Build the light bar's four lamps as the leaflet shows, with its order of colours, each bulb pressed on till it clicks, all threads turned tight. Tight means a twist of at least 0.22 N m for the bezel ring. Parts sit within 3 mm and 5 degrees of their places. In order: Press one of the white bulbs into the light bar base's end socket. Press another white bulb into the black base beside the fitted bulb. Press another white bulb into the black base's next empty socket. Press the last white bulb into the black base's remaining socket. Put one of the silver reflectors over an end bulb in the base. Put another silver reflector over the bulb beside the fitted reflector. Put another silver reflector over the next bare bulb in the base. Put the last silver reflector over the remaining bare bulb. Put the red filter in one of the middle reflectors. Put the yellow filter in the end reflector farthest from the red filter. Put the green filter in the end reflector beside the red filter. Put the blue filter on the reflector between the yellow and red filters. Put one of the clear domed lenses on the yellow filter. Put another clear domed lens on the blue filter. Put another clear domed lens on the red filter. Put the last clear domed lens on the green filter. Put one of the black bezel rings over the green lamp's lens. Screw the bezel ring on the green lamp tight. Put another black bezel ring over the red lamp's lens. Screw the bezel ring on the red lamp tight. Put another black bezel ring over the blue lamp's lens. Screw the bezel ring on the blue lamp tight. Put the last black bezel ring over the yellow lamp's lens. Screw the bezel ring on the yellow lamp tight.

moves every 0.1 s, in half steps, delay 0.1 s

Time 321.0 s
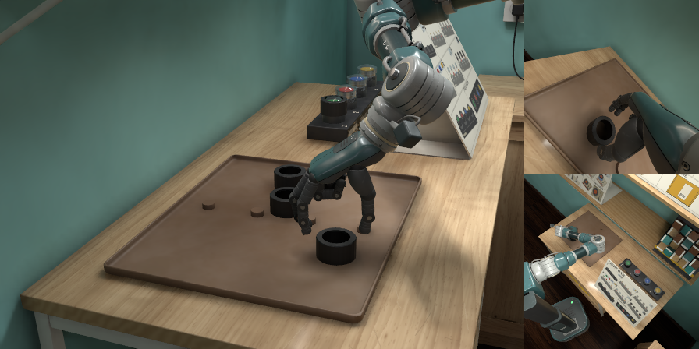C523 R523613465500600500401500512066t515505624i523587625m506587625r490540566l479539559e553549545

hold
hold
R503498503
hold
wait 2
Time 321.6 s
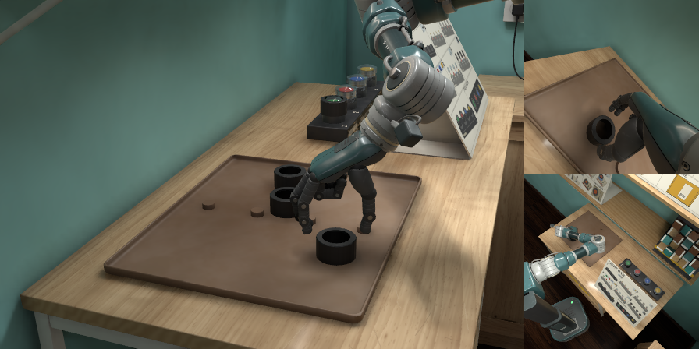C523 R523613466500600500401500512066t515505624i523587625m506587625r490540566l479539559e553549545

R503508501
R503518501
R503524501
R503526501
R504522500
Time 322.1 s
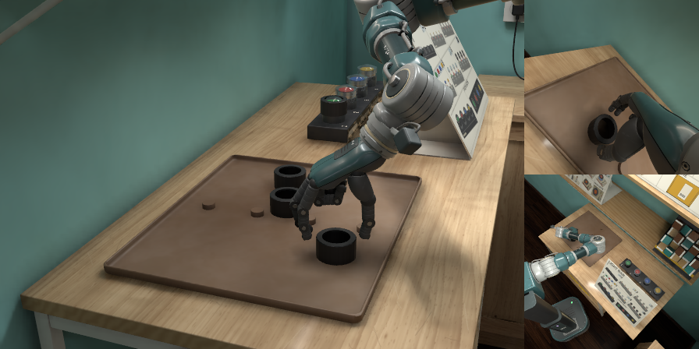C523 R523617466500600500401500512066t515505624i523587625m506587625r490540566l479539559e554550545

R503516501
R503508501
hold
hold
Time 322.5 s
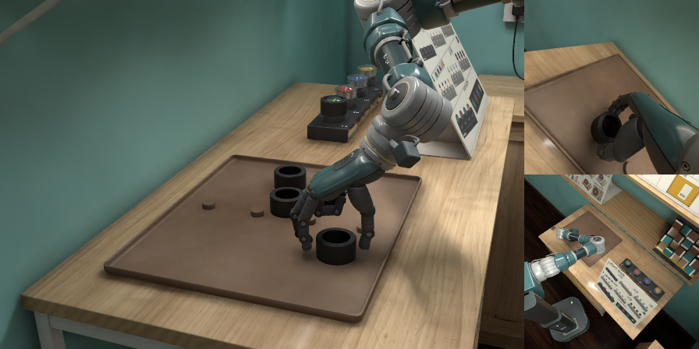C523 R523620466500600500401500512066t515505624i523587625m506587625r490540566l479539559e554551544

hold
Rt500507501i500495500m500495501
hold
Rm500495500
Rt500503500i500495500m500495500
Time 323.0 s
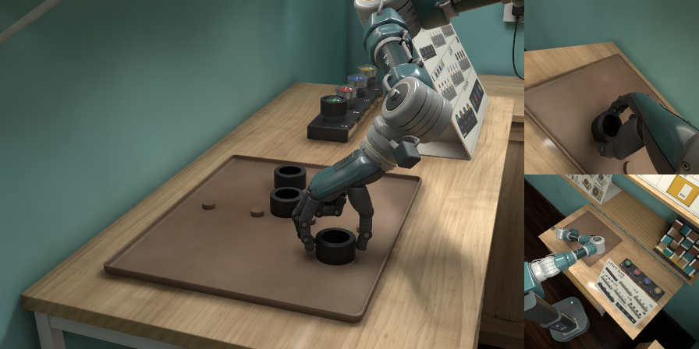C523 R523620466500600500401500512056t515511625i523583625m506582626r490540566l479539559e554551544

Rt500502500i500495500m501495500
Rt500498500i500501500m501495500
Rt501507499i500498500m500498499r500500499
Rt501517498i500494499m500495498r500500497l500500497
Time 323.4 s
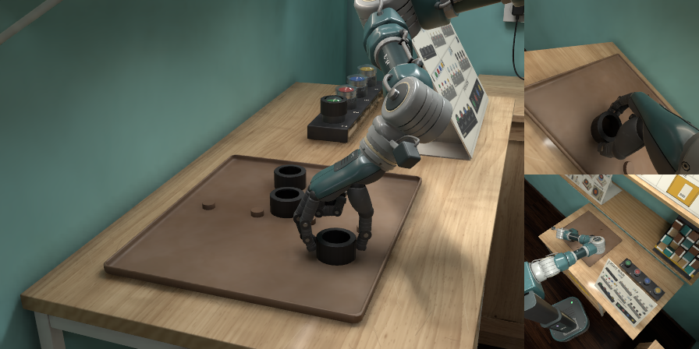C523 R523620466500600500401500512054t515511625i524581626m507579626r490540566l479539559e554551544

Rt502524496i499489498m499492497l501500497
Rt501521497m500490498r500500497
Rt501522497i499487499m500488498r500500497l501501498
Rt501522496l500500498
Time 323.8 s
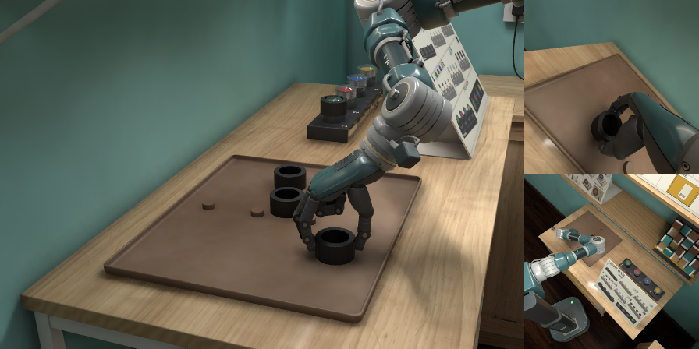C523 R523620466500600500401500512051t515513624i524580625m506579625r490540562l479539556e554551544

Ri499488499r500500497l500500498
Rr500501497l500500498
hold
R503488501501502502500r500501498l500501498
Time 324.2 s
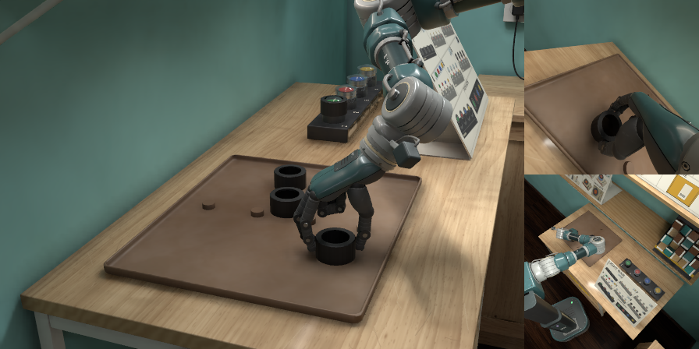C523 R523620466500600500401500512051t515513624i524580626m507578625r490541559l479540553e554551544

R503470503501508502500
R500448515500516500500
R498430536500522500500r500501498l500501499
R498426560500528500500
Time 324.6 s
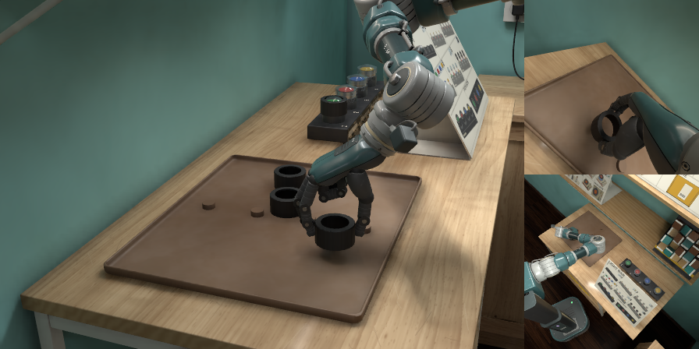C523 R523611469500600500402500522051t515513624i524580626m507578625r490541557l478541552e553547546

R498436581500530500500
R496450597500528500500t502523496m499489497r500502499
R495460605500528500500
R494468607502528499500
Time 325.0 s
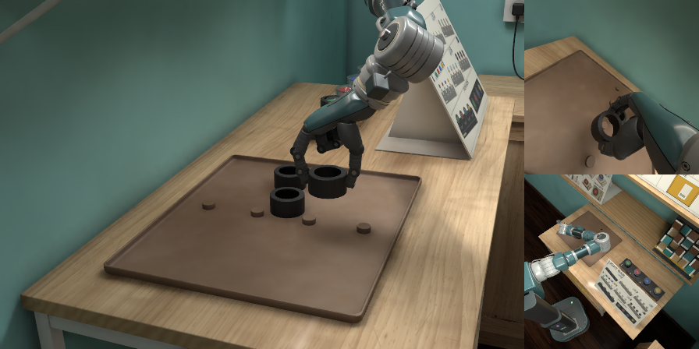C523 R522600488499600499409500541051t515513624i524580626m506578625r490543556l478541551e557527557

R495476609502530499500
R493482610500530500500
R493486610500530500500e547412528
R494490612500528500500
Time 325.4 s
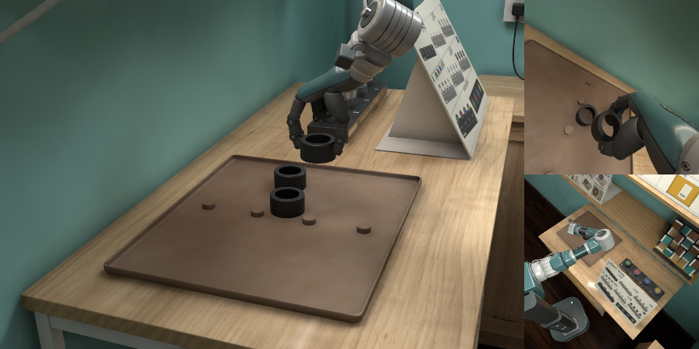C523 R520596511500600500420500560051t515513624i524580626m506578625r490543556l478541551e566506564

R494494612500528500500
R497496613502528499500
R498496612502530499500
R507496611500530500500
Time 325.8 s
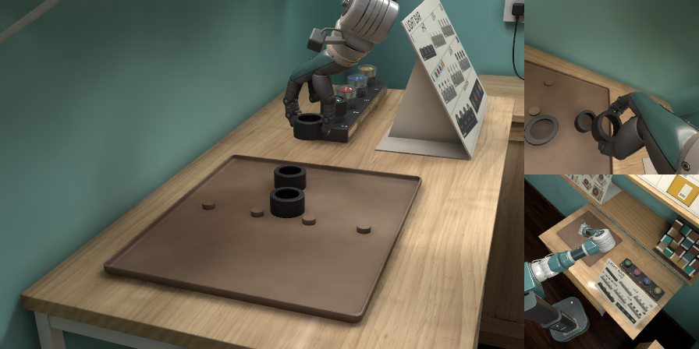C523 R518596535500600500434500575051t515513624i524580626m506578625r490543556l478541551e575494566

R517498608500530500500
R527498608500528500500
R532498608500528500500
R535498607502528499500
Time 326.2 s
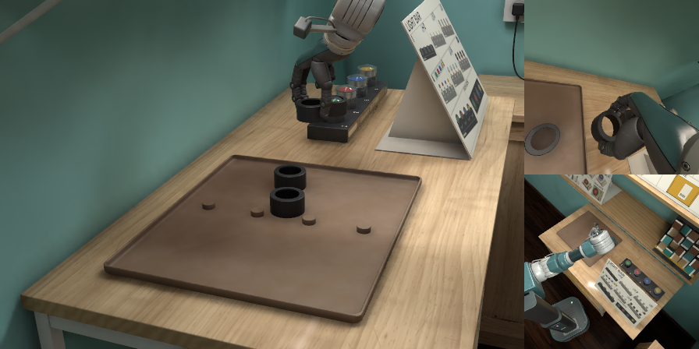C523 R522595558500600499451500587051t515513624i524580626m506578625r490543556l478541551e583486568

R536498604502530499500
R536498604502530499500
R538500603500530500500
R540500602500528500500
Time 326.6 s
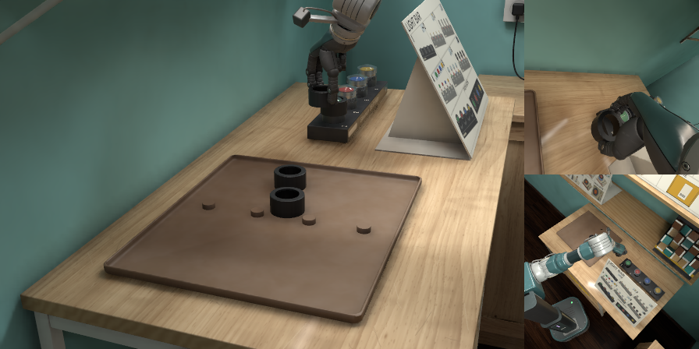C523 R530595580500600500471500596051t515513624i524580626m506578625r490543556l478541551e589482569

R541498604500528500500t500523496
R540498602502528499500
R540498602502530499500
R539500601502530499500
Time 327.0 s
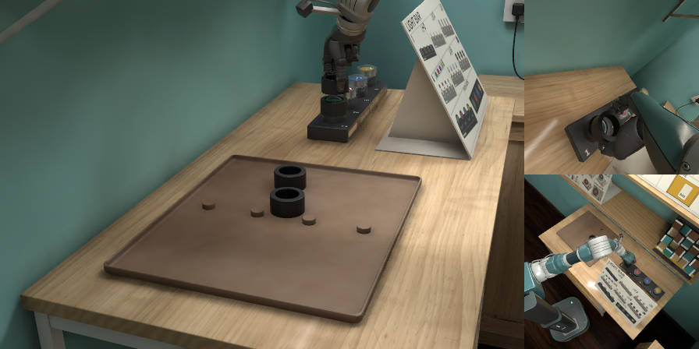C523 R538595602500600500491500600051t514513624i524580626m506578625r490543556l478541551e592481571

R540504598500528500500
R533510582500524500500
R525514559502520499500
R514512533502514499500
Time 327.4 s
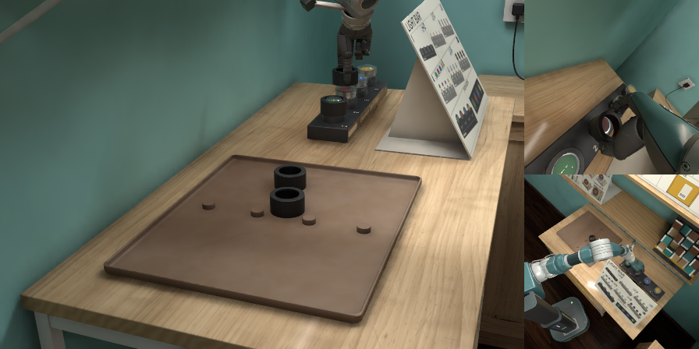C523 R545597620500600499509501600051t514513624i524580626m506578625r490543556l478541551e593485573

R507506512
hold
hold
R500498496
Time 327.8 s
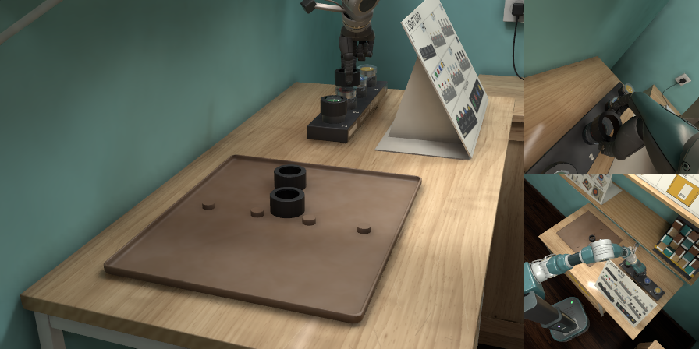C523 R545598622500600500512500599051t514513624i524580626m506578625r490543556l478541551e592486574

hold
hold
R499500494
R499500492t502523496
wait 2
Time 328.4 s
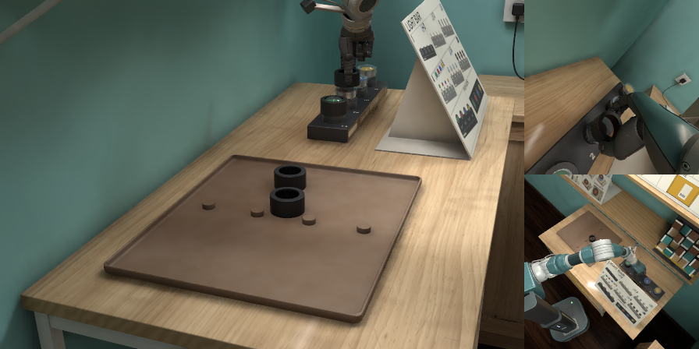C523 R545598621500600500512500599051t514513624i524580626m506578625r490543556l478541551e592486574

R501498497
hold
R492500492509500490500
R484502487516500478500
R482506484519500474500
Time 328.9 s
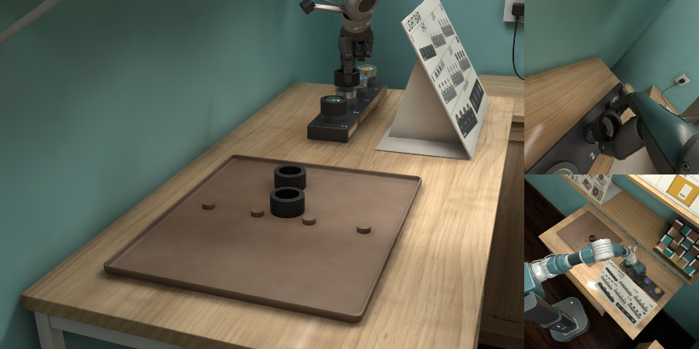C523 R544598621505600504512496599051t515513624i524580626m506578625r490543556l478541551e587487572

R491508489515500480500
R500506496509500490500
R504500500
R508498503
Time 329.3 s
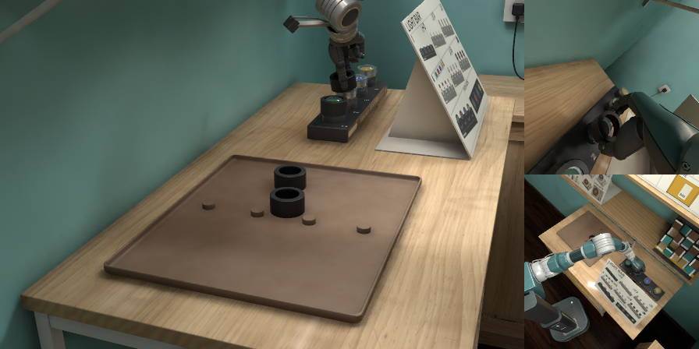C523 R543600620517598512511486598051t515513624i524580626m506578625r490543556l478541551e582490570

R508498503
R507502501496500506500
R507504501489500516500
R507508501484500522500e533498521
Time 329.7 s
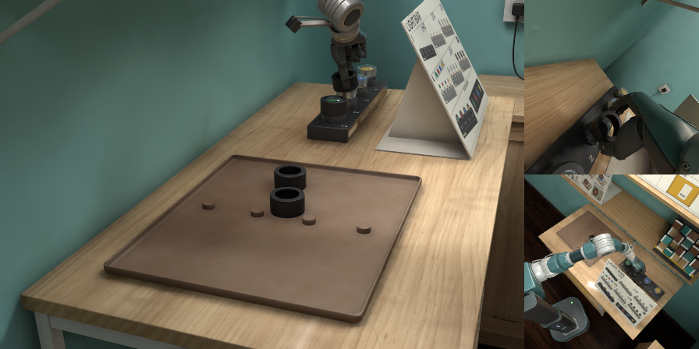C523 R544600621514599510511488599051t515513624i524580626m506578625r490543556l478541551e584489571

R509512500482500523500
R506510499487500516500
hold
hold
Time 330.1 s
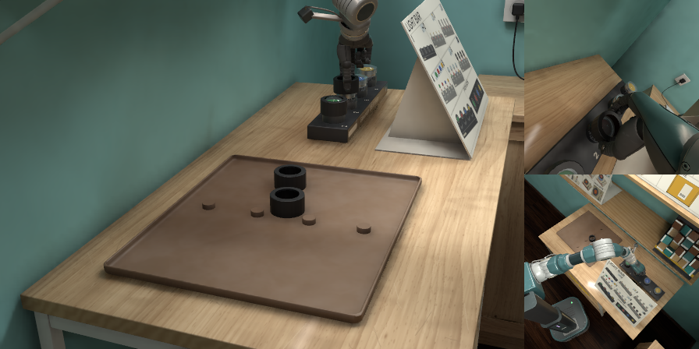C523 R545602621500600500512500599051t515513624i524580626m506578625r490543556l478541551e589489574

hold
hold
R501506497
R501514497
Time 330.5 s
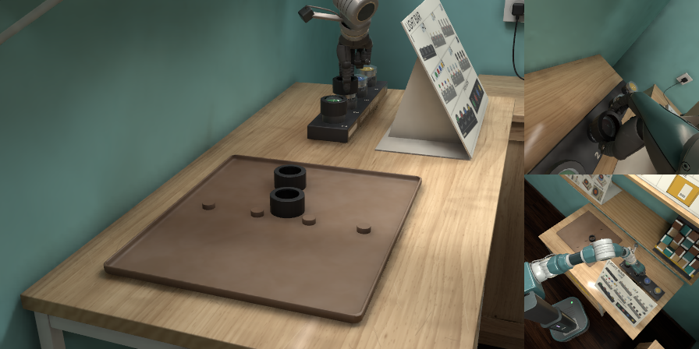C523 R544603621500600500512500599051t515513624i524580626m506578625r490543556l478541551e589489574

R499516498
R499512498
R500508496
R500508496500506500500
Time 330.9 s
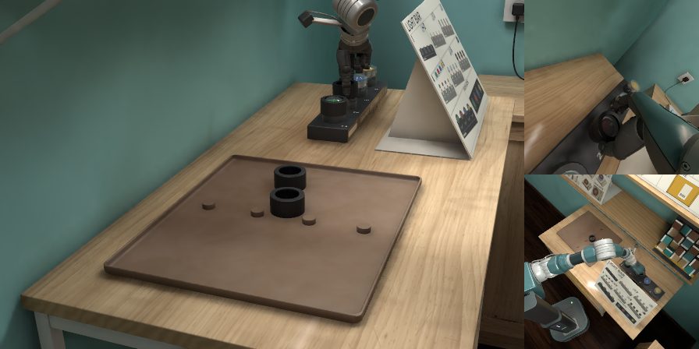C523 R544606621500600500512500599051t514513624i524579626m505578625r490543556l478541551e588491574

R498504496501534502500
R498504496500564500500t504523496
R498504496500582500500
R500502496498586501500
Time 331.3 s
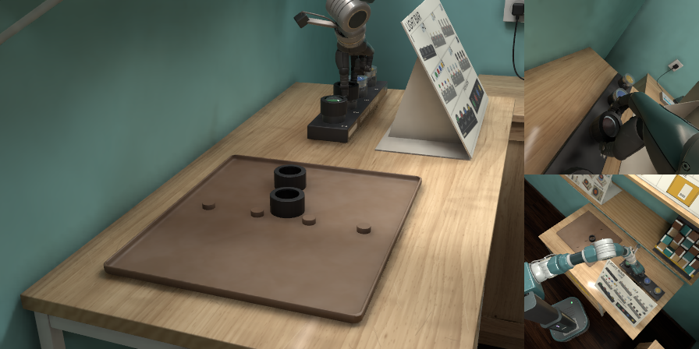C523 R544606621500600501541499591051t513513624i524579625m505578625r490543556l478541551e583496574

R500502496498586501500
R500504496500580500500
R500502496500552500500
R498502496
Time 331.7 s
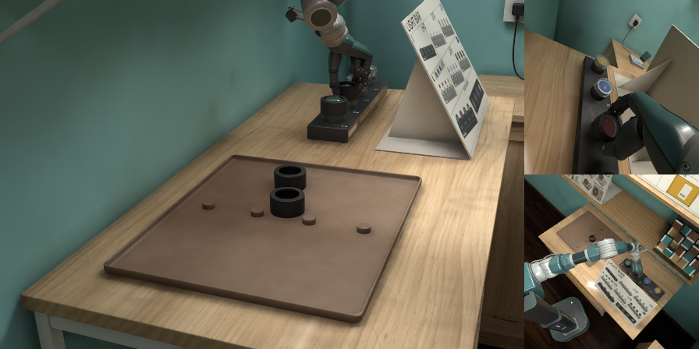C523 R544606621500600501584500555051t514513624i524579625m505578625r490543556l478541551e578504574

R500502496498504501500
hold
Rt503518498i499491499m500492498
R499502498t501506500i500497500m500497500
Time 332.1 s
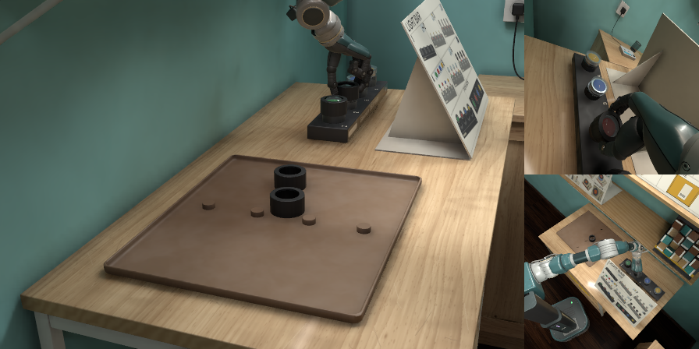C523 R544606620500600500586500551051t514513624i524579625m505578625r490543556l478541551e578504574

Rt499500500i500501500m500501500
Rt500499500i500501500m500501500
Rt500498500i500502500m500502500
Rt500498500i500502500m500502500
Rt500495500i500505500m500506500r500499501l500499501
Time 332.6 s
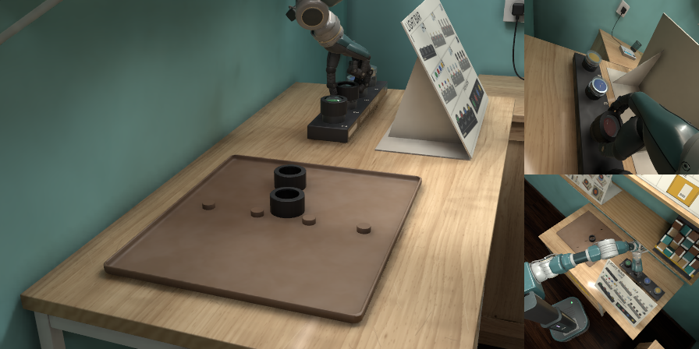C523 R544607621500600500586500551056t514511624i524582625m505581625r490543556l478541551e578505574

Rt501492500i500509500m501511500r500499502l500499504
R503498497t501494500i500507500m501508500r500498506l500499503
Rr500499504l501498503
R503498497500492500500r500498506l501499504
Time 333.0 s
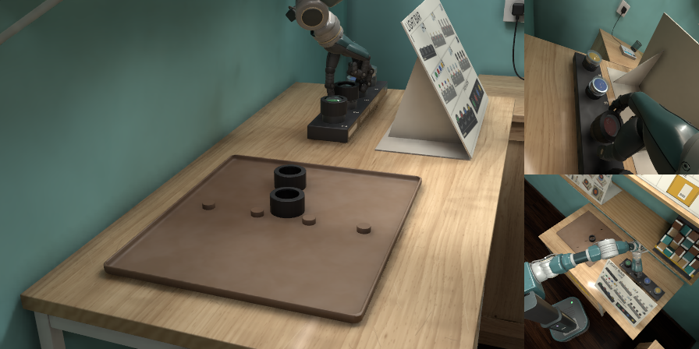C523 R544607621500600500586500551072t514504624i524590625m506591625r490541560l478540554e578505574

R504498498500456500500r500499505l501499504
R502494499502422499500l500501503e526462504
R501470497507438495500l500500502
R501448497509474492500r500500501
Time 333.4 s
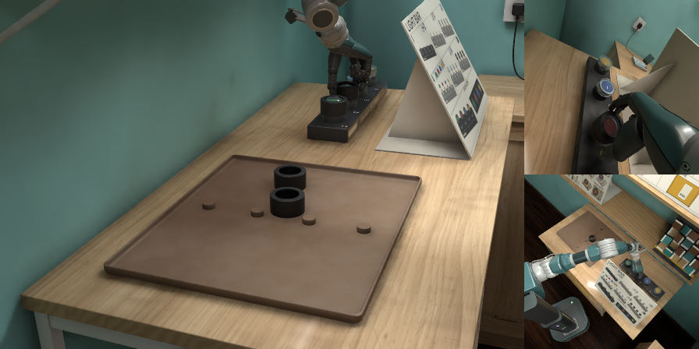C523 R544606621501600501563499578072t514503624i524590625m506591625r490540565l478539559e582497574

R506456508513496490500
R512482517513500490500
R510502513
R506510508504500498500
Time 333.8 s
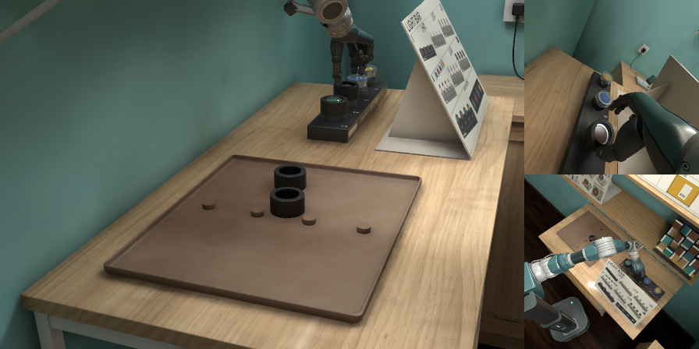C523 R546599624507599509558488580072t514503624i524590625m506591625r490540566l478539560e582495572

R494508511503498501500
R483506521502494499500t501501500
R484506533500492500500t503503500
R493506538500492500500t504504501
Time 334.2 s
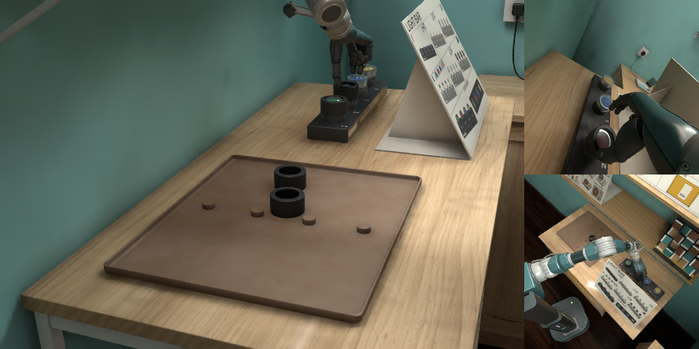C523 R544600627507599510556488582075t512501624i524590625m506591625r490540566l478539560e580498573

R510506537502492499500
R521504532502492499500t502506501
R533504525502492499500t500509501
R539504516501492497500t496510501
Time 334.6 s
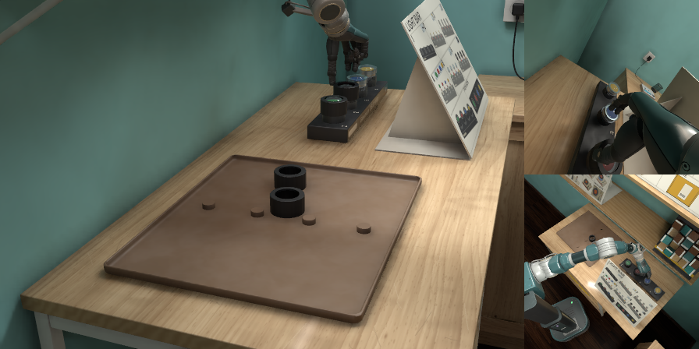C523 R545600635505599510552489585077t521499624i524590625m506591625r490540566l478539560e582498574

R543504499501492497500t492509501
R540504487501490497500t489504500
R532502473502490499500t489499499
R522502466502490499500t492495499
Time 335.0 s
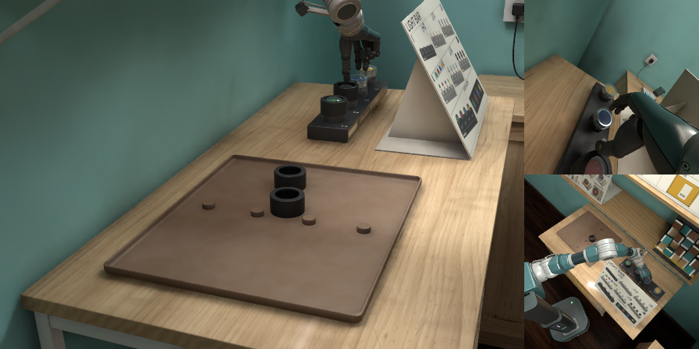C523 R553601636505599510547489588063t517512625i524590625m506591625r490540566l478539560e585493574

R511502460502492499500t494492499
R499502459500492500500t497489499
R487502460500492500500t500489500
R476500465500492500500t503489500
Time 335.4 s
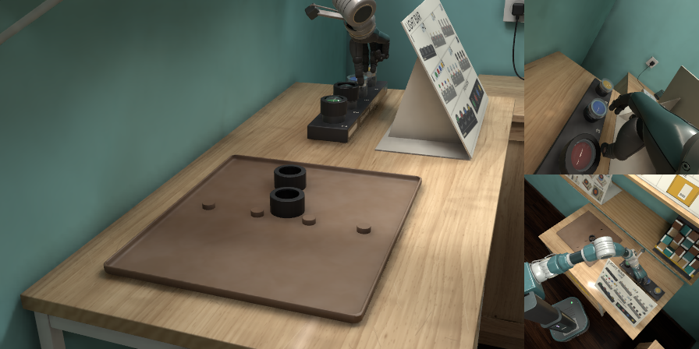C523 R555601629505599511541488590067t508509624i524590625m506591625r490540566l478539560e585490572

R466500471500492500500t506491500
R460500483500492500500t507493500
R457500497500492500500t508497500
R460500509500494500500t507500500
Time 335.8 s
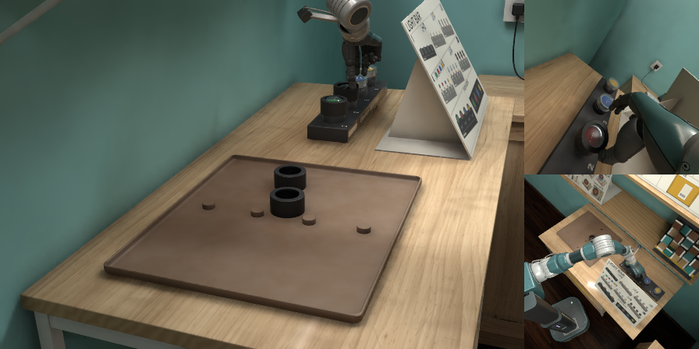C523 R548601624505599511536488593078t511498624i524590625m506591625r490540566l478539560e583491571

R467500519501494502500t507503501
R475500528501492502500t505504501
R487500536500492500500t504505501
R499500538502492499500t502507501
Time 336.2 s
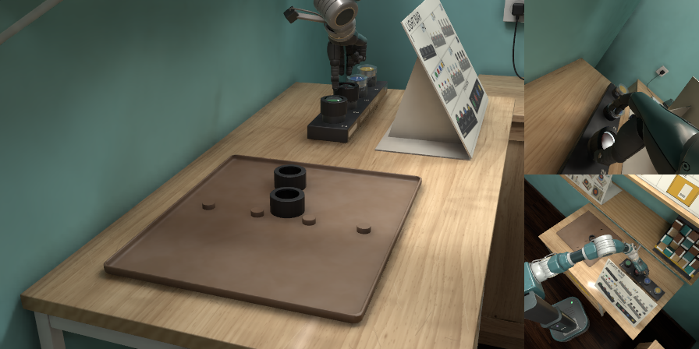C523 R541601629504599511530488595078t517497624i524590625m506591625r490540566l478539560e581494572

R511500535503492501500t500508501
R522500530503492501500t497508500
R532500523500492500500t494507500
R540500513499492498500t491505500
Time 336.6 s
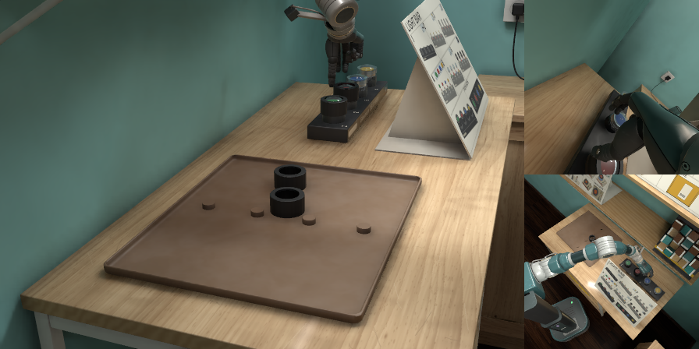C523 R542601636502599512526488596072t524504624i524590625m506591625r490540566l478539560e583494573

R543500499502492499500t489501500
R539500483502490499500t489497500e513488501
R531502471500490500500t492495500e511488500
R522502464500490500500t494492499
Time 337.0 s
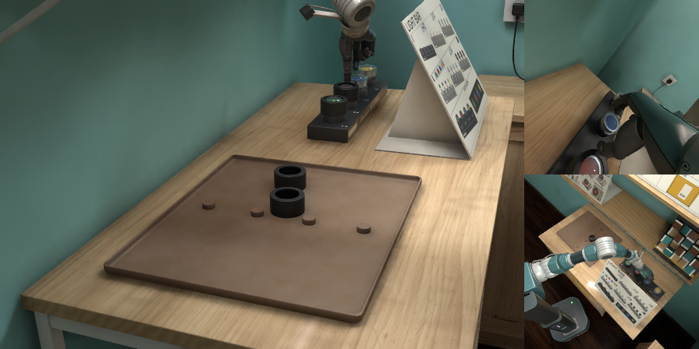C523 R550601637502599512520488597064t515512625i524590625m506591625r490540566l478539560e586490573

R509502457500492500500t496490499
R498502455500492500500t500490499
R486502458500492500500t503490500
R475502463500492500500t505492500
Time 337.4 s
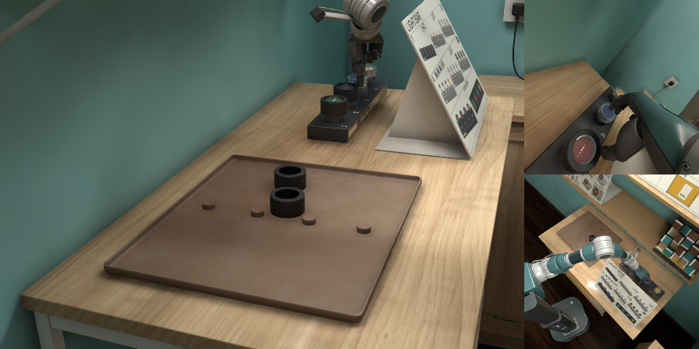C523 R552601629502599512514487598070t508505624i524590625m506591625r490540566l478539560e586487571

R466502471500492500500t507494500
R462502482500492500500t509497500
R459502496500492500500t509500501
R460502509500492500500t508502501
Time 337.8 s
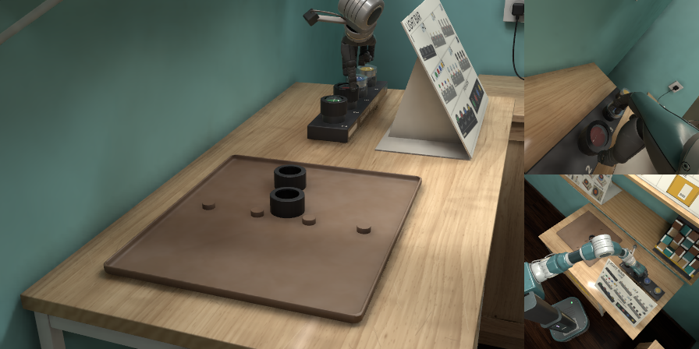C523 R545601625501599512508488599078t512498623i524590625m506591625r490540566l478539560e584489571

R465500520500492500500t506504501
R475500528501494502500t503506501
R488498533501494502500t501507501
R500498535502492499500t499507501
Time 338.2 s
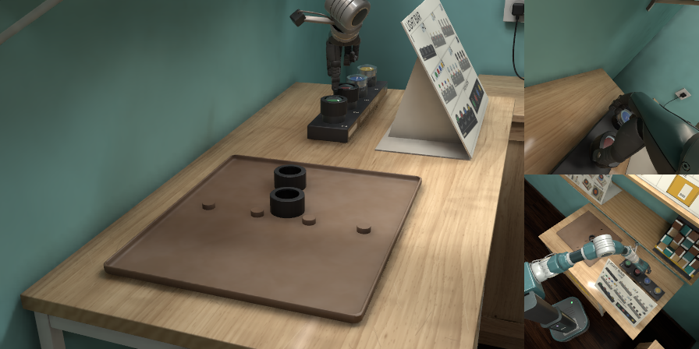C523 R537602629500599511503489599078t519498624i524590625m506591625r490540566l478539560e583492572

R512498534502492499500t497508501
R522500532502492499500t495507500
R534500522500492500500t492506500
R540500511500490500500t489502500
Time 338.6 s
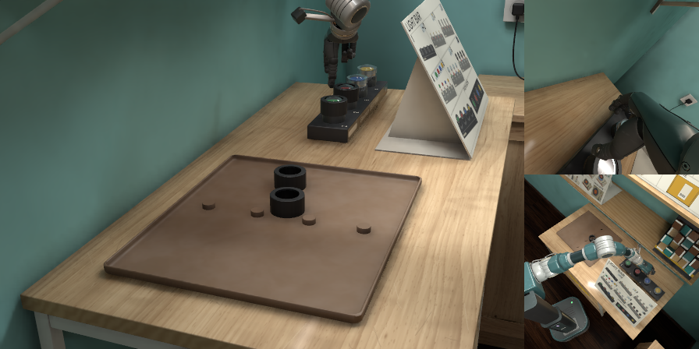C523 R539602637500599512497488599069t523507625i524590625m506591625r490540566l478539560e584492573

R541500495500490500500t489498499
R539502483502490499500t492495499
R531502471502492499500t494492499
R521502463500492500500t496490499
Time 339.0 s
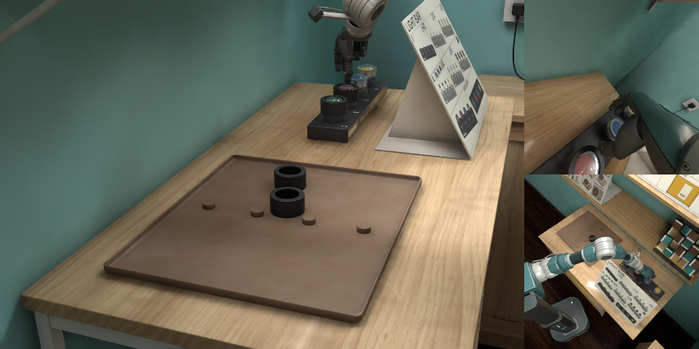C523 R547601637499599512491488599064t512512624i524590625m506591625r490540566l478539560e588489573

R509502457500492500500t500489500
R498502455500492500500t503489500
R485502456500492500500t505491500
R475502463500492500500t507494500
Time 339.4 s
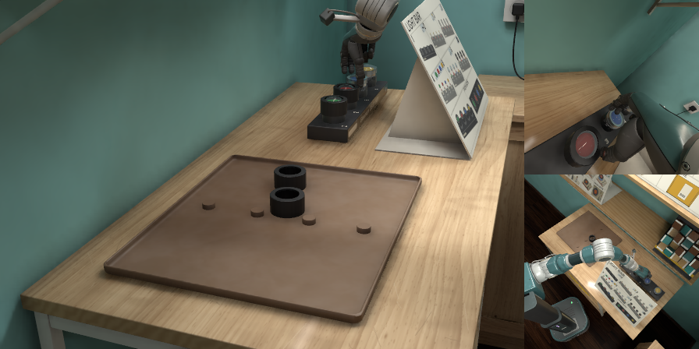C523 R548601629498599512485488598073t508502624i524590625m506591625r490540566l478539560e590487573

R466504471498492501500t508497500
R463500481500492500500t508500501
R473486492501492502500t508502501
R489476496498492501500t507504501
